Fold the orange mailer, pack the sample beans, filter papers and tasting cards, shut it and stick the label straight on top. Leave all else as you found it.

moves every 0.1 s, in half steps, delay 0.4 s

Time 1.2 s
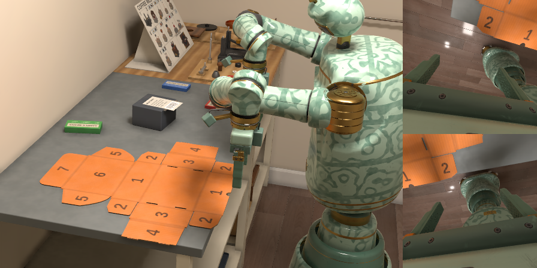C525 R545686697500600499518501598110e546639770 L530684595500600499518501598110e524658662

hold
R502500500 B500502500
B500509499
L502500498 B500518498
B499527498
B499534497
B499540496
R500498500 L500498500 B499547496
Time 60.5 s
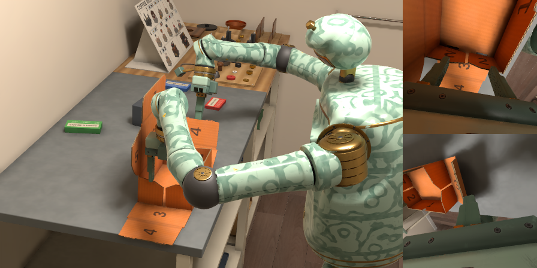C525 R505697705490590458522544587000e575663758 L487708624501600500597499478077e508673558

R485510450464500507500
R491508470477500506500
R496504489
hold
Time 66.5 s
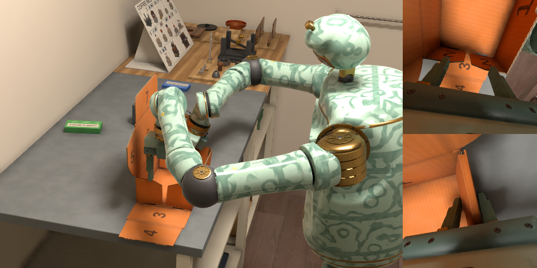C525 R492722678464593508524501597033e549667736 L487708624502600500597498477076e508672558

hold
hold
L500500500
hold
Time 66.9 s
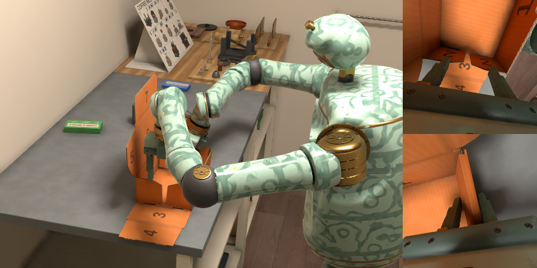C525 R492722678464593509524500597033e548667735 L487708624502600500597498477076e508672558

hold
hold
hold
R497500507500498500490 L502508500
R495500513500496500490 L502512500
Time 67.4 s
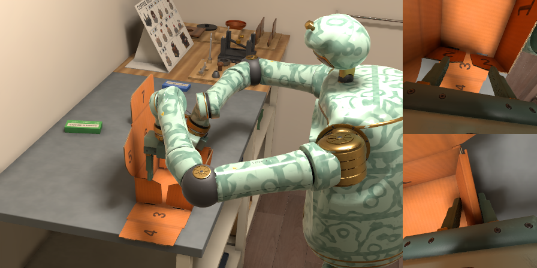C525 R492722678464593509524500597033e548667735 L486707624502600500597499477076e508671558

R496500511500496500475 L502518500
L502520498
L502522498
hold
hold
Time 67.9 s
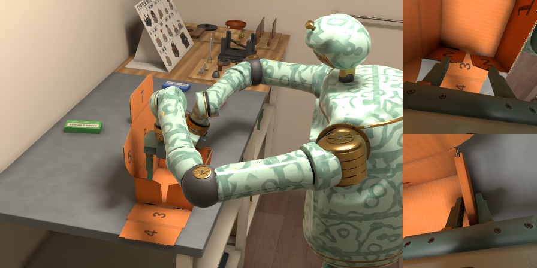C525 R491722680463593508522500598009e550667737 L486708624501600500597499477075e508672558

R498506500500502498508
R498510500
R498516500
R500524500
R500528500
R500530500502500500508
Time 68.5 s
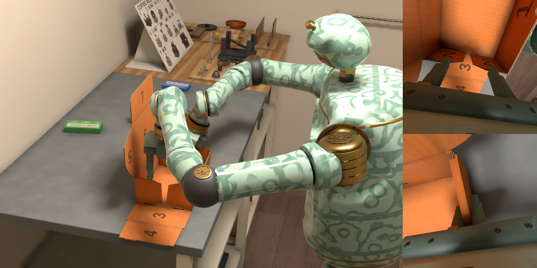C525 R491722680463593508522501598009e550667737 L486708624501600501597499477075e508672558

R498530500
R498530502
hold
R496530501
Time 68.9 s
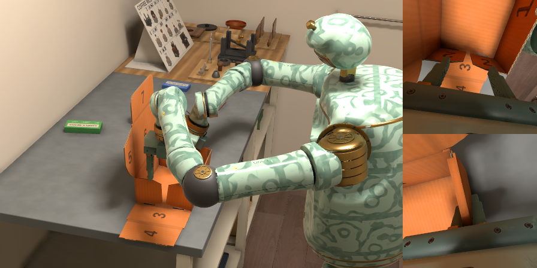C525 R492723679465593507522501597010e550668737 L486708624501600501597499477074e508672558

hold
hold
hold
hold
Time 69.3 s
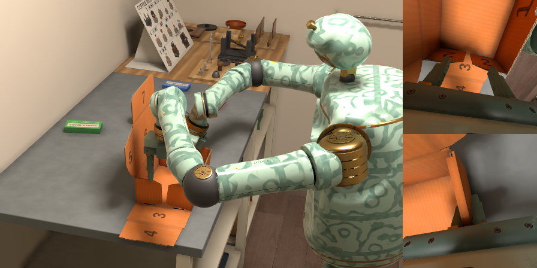C525 R492724679465594507522501597010e550668737 L487708624502600501597498477073e508672558

R496520501 L500494488500494500460
R496512501 L497472475500484500460
R496510501 L490468457504466499460
L486486446505450495460
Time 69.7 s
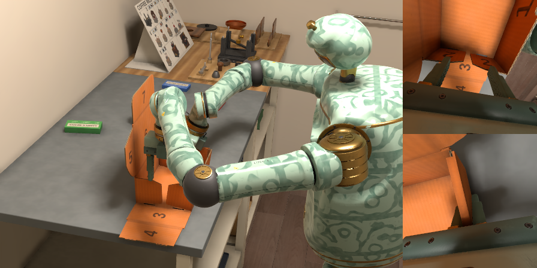C525 R492724679465594507522501597010e550668736 L487708624502600500597498477073e508672558

R498512500 L484506442508444491464
L485516440508442491500e521510443
L485522440508442489500e525516444
L484522442508442489500e526514446
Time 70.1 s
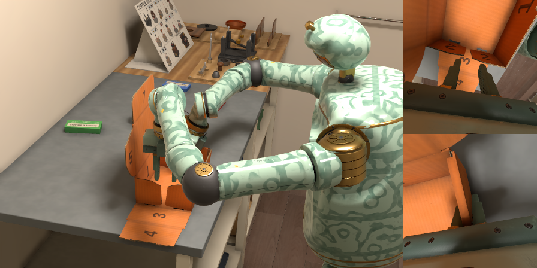C525 R492724679465593507522501598010e550668737 L486703618503600502600497495034e509667550

L485522440508440489500
L486522442508442489500
L486520442508442489500
L484522442508442489500
